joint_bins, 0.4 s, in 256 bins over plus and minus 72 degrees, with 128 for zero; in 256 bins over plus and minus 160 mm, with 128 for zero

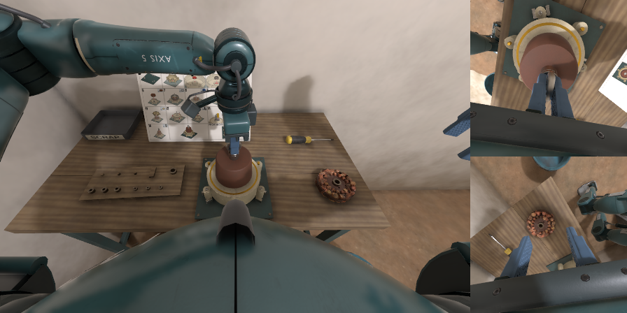R joints 126 87 -94 119 -71 115 -33, 308 -389 293, 2 3 -100, -94 35 0, 52. L joints 104 17 -96 102 -78 86 1, 392 4 187, 0 0 -100, 99 12 0, 9. Torso joints 388. Base. Head 0 50. Camera 104 0 491, 65 0 -76, 0 -100 0

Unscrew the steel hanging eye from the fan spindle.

128 128 128 128 128 128 128 120 129 128 126 128 129 126 169 0 128 128 128 128 128 128
